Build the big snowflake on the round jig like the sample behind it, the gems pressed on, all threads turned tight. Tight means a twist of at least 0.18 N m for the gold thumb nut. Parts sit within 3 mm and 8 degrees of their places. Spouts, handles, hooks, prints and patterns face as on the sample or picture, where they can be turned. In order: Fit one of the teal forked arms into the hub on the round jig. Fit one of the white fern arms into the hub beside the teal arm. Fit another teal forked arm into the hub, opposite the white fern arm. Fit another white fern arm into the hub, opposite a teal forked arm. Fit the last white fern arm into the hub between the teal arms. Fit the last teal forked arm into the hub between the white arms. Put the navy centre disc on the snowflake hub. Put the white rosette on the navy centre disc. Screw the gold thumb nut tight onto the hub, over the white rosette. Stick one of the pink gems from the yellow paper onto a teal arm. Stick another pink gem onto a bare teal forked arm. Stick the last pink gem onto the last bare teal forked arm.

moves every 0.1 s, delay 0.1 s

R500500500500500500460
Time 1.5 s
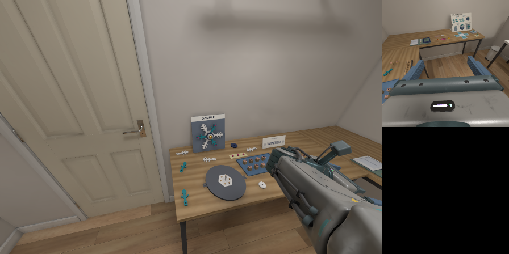C532 R616579303595530495497492400110e527531230 E499531

R496502505500497501460
R489504512499493502460
R483507518498489504464
R479509523497487505500
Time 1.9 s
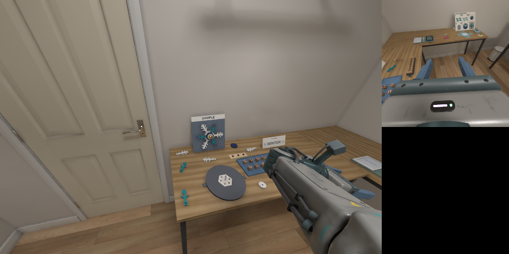C532 R612580307595532503506490401036e527531227 E499531

R476510526497485506500
R473511529497483506500
R472512529497482506500
R472512529497482507500
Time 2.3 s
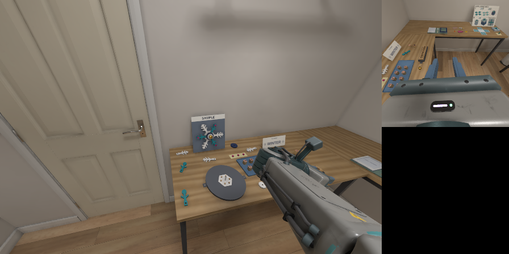C532 R601585318589540522530487405035e530533224 E499531

R471512530497483507500
R470512530497483507500
R470512530497482506500
R471511529497482507500
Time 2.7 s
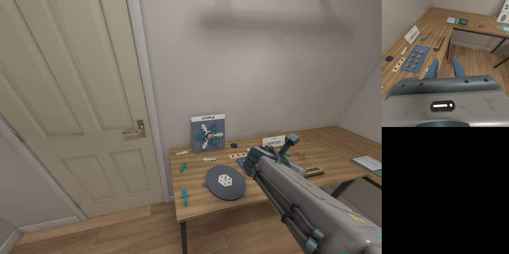C532 R590589329578549539550487415035e533533223 E499531

R470512529497482507500
R470512529497482507500
R470512528497482506500
R469511528497482506500
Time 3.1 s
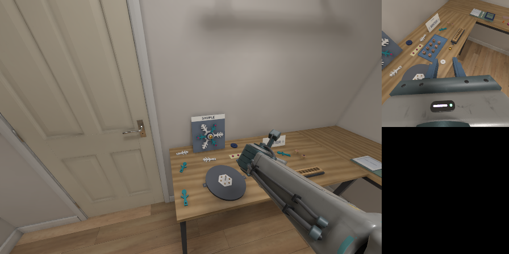C532 R576595342559558556574490433035e539531226 E499531

R469511528497482507500
R469511528497482507500
R471511526497483506500
R473510524498485506500
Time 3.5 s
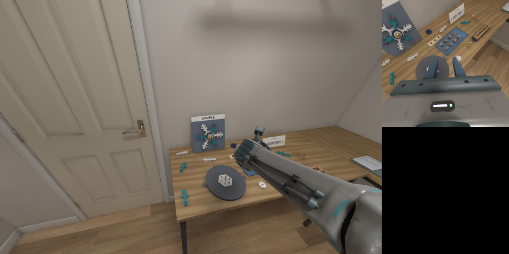C532 R563600354538566565589495454035e544529233 E499531

R476508521498487505500
R480507517498488504500
R486505511499491503500
R494502505
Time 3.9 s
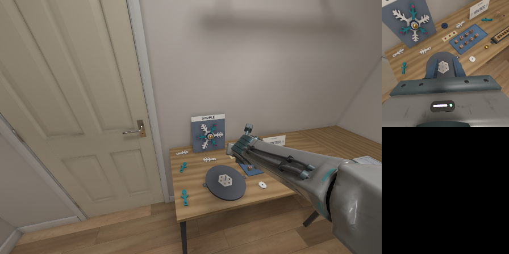C532 R555602361522569569595499470035e547528239 E499531

hold
hold
hold
B499500496
B498500485
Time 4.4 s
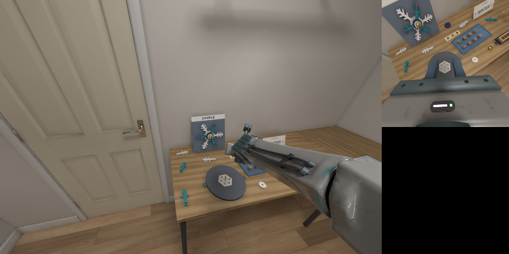C532 R555603361522569569595500470035e547528239 E499531

B496500469
R501500500 B494500453
B492500441
R501500499 B491501432
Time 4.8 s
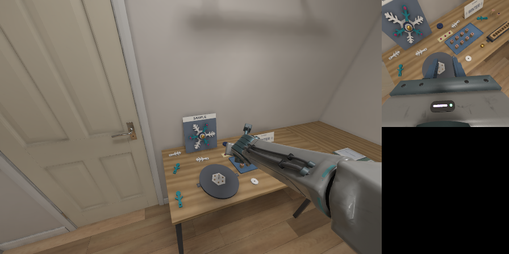C532 R555603361522569569595500470035e547528240 E499531

R501500500 B490501426
R501500500 B490501423
B490501424
B491501428
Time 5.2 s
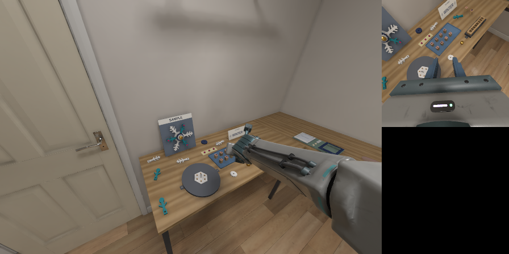C532 R555603361522569569595500470035e547528240 E499531

B492501436
B493501447
B494500460
R499500500 B496500474
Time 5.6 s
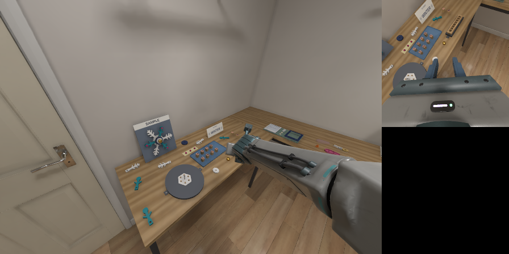C532 R555603361521569569595500470035e547528239 E499531

hold
R499500501
R499500500
hold
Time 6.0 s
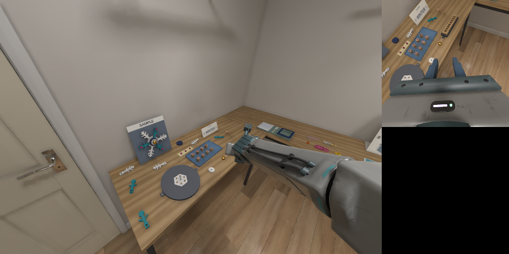C532 R555603361522569569595500470035e547528240 E499531

hold
hold
R501510506
R501520512
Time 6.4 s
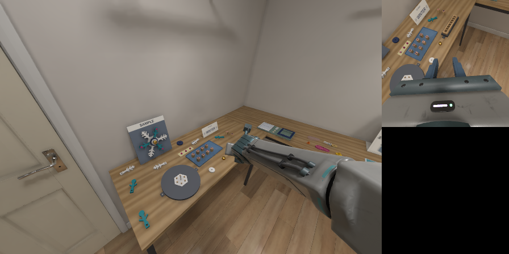C532 R555603361522569569595500470035e547528240 E499531

R501530518
R501533520
R502534519
R501531517
